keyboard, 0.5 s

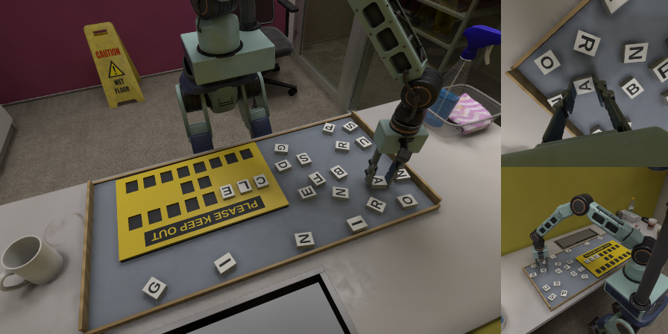R 337 606 493, 0 100 0, -100 0 2, 41. Base. Camera 1400, -3 74 67, 100 4 0

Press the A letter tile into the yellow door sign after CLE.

> a54 r37 s5 e8 x11
